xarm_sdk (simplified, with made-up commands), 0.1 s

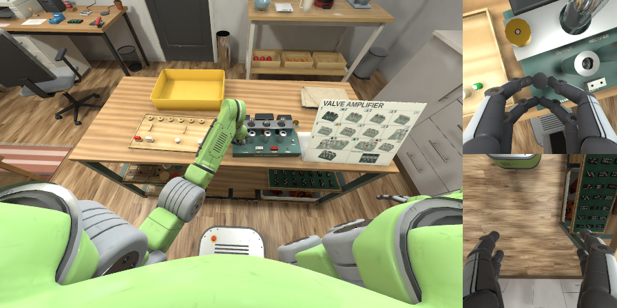R 217 -594 868, 0 0 -100, 100 3 0, 126, tips 18 -74 147, 18 74 147, -18 74 147, -18 -74 147. L 545 -7 869, 26 -8 -96, -30 -95 0, 21, tips 18 18 146, 18 -19 146, -18 -8 143, -18 6 143. Base. Camera 99 1 1475, 52 2 -86, 4 -100 0
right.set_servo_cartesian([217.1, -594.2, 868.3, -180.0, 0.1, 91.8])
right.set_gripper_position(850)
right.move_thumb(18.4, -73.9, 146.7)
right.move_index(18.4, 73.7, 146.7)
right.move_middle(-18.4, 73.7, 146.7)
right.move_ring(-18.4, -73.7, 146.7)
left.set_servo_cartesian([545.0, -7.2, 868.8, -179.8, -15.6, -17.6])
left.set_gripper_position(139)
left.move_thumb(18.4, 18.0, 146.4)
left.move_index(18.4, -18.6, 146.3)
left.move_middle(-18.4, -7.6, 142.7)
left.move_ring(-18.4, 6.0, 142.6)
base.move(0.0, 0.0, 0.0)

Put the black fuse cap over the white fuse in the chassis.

right.set_servo_cartesian([217.4, -594.3, 868.2, -180.0, 0.1, 91.8])
right.move_index(18.4, 73.6, 146.7)
right.move_middle(-18.4, 73.6, 146.7)
right.move_ring(-18.4, -73.6, 146.7)
left.set_servo_cartesian([546.1, -7.1, 874.0, -179.8, -15.4, -17.6])
left.set_gripper_position(40)
left.move_thumb(18.4, 8.8, 143.4)
left.move_index(18.4, -4.6, 141.3)
left.move_middle(-18.4, -6.6, 141.8)
left.move_ring(-18.4, 5.0, 141.6)
